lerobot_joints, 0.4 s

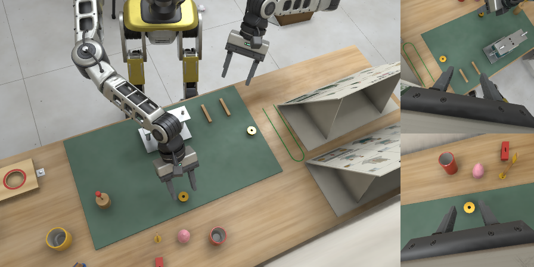R joints 84 3 -84 47 -114 58 28, 681 10 56, 54 20 -82, 34 -94 0, 52. L joints 104 67 -79 132 -90 80 42, 395 187 189, 46 -23 -86, -43 -90 1, 62. Torso joints 325. Base. Camera 949 -64 959, -44 14 -89, 12 99 10
{"right_j1.pos": 84.0, "right_j2.pos": 2.6, "right_j3.pos": -83.9, "right_j4.pos": 46.6, "right_j5.pos": -114.0, "right_j6.pos": 58.3, "right_j7.pos": 28.2, "right_grip.pos": 47, "left_j1.pos": 103.8, "left_j2.pos": 66.8, "left_j3.pos": -79.0, "left_j4.pos": 132.4, "left_j5.pos": -89.9, "left_j6.pos": 80.0, "left_j7.pos": 42.4, "left_grip.pos": 56, "t1.pos": 324.9, "forward.pos": 0.0, "left.pos": 0.0, "turn_left.pos": 0.0}

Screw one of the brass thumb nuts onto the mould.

{"right_j1.pos": 83.5, "right_j2.pos": 2.9, "right_j3.pos": -84.2, "right_j4.pos": 46.9, "right_j5.pos": -114.6, "right_j6.pos": 57.4, "right_j7.pos": 28.5, "right_grip.pos": 47, "left_j1.pos": 103.8, "left_j2.pos": 66.7, "left_j3.pos": -79.0, "left_j4.pos": 132.4, "left_j5.pos": -89.9, "left_j6.pos": 80.0, "left_j7.pos": 42.4, "left_grip.pos": 56, "t1.pos": 324.9, "forward.pos": 0.0, "left.pos": 0.1, "turn_left.pos": 0.0}
